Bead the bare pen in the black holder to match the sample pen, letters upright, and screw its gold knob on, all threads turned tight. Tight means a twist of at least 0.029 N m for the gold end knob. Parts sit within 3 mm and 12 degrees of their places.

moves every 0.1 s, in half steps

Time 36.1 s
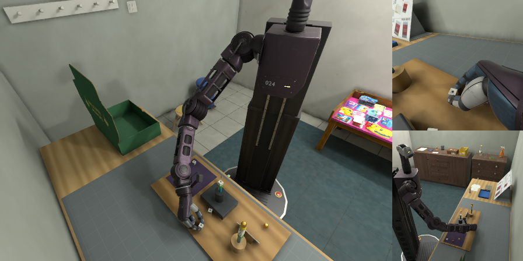C541 R500678324562570464450500413003t513527604i513550605m505537559r492534553l483533548e497619418

R503498501m500500497r500500498l500500498e519518505
Rr500500498l500500498e519518505
R503490501e512514509
R502462503500502500500m500500498r500500498l500501498
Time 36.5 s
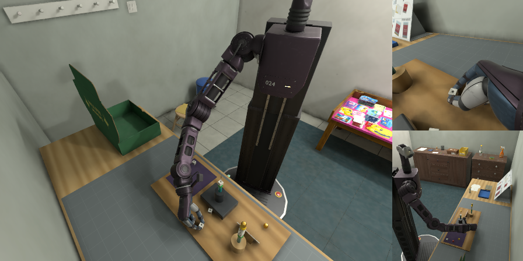C541 R500678324562570464450500413003t513527604i513550605m505537556r492534551l482533546e501622420

R505434513500504500500
R518420531500510500500e455484571
R529414548500514500500m500500499r500501499l500501499e472500585
R532410558500518500500
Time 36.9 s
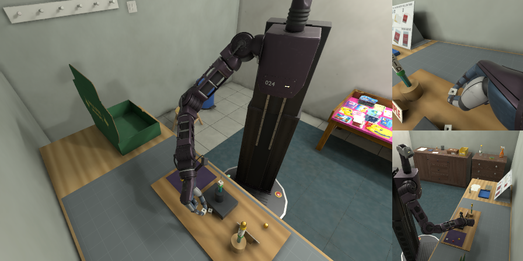C541 R503660331559570459443500418003t513527604i513550605m505537555r492534549l482534544e493620433

R533410559499520498500
R532410560499520498500
R531412559499520498500r499501499
R531412559500520500500
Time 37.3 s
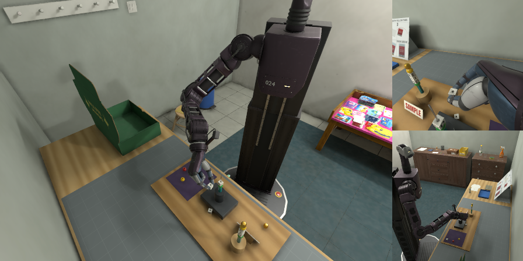C541 R509641344552570450431499427003t513527604i513550605m505537555r492535549l482535544e493622448

R529420555500518500500
R527442552502512499500
R524464544502508499500
R515484523
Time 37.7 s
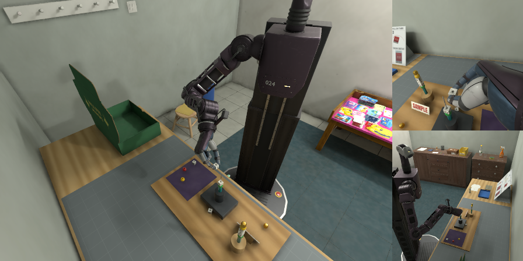C541 R514630354547570446425499434003t513527604i513550605m505537555r491536548l482535544e494622455

R507496508
hold
hold
hold
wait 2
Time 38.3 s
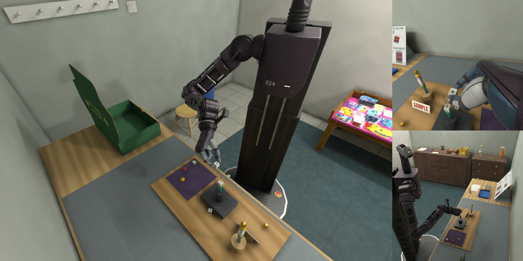C541 R514630354547570446425500434003t513527604i513550605m505537555r491536548l482535544e494622455

R503502498
hold
hold
R503500498
R515502482497498499500
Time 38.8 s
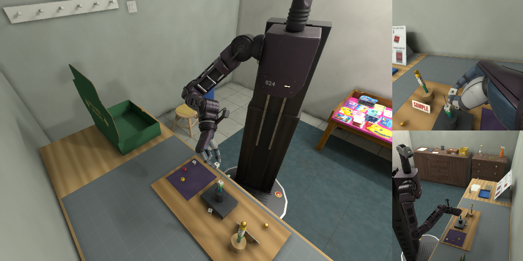C541 R514630354548570446425500434003t513527604i513550605m505537555r491536548l482535544e494622455

R525504467496496497500
R523510471496496497500
R513516486
R505522497
